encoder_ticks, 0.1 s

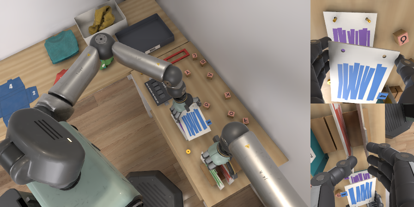R joints 112 50 -116 125 -71 15 8, 411 -213 963, -11 11 -99, -90 42 15, 16, tips 0 -18 145, 23 16 147, 0 16 147, -23 16 147. L joints 92 20 -104 98 -69 -6 -35, 532 30 889, 13 -10 -99, 92 -37 16, 105, tips 0 63 145, 23 -57 147, 0 -59 146, -23 -61 147. Torso joints 745. Base. Camera 191 -289 1892, 24 41 -88, 68 -72 -15
3328,2617,725,3465,1241,2216,2141,16,0,-18,145,23,16,147,0,16,147,-23,16,147,3095,2271,861,3160,1264,1979,1655,105,0,63,145,23,-57,147,0,-59,146,-23,-61,147,745,0,0,2048

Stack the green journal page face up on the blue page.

3331,2620,709,3528,1229,2140,2144,16,0,-19,145,23,15,147,0,16,146,-23,16,146,3095,2232,823,3091,1241,2042,1683,90,0,48,146,23,-49,147,0,-49,147,-23,-54,148,746,0,0,2048
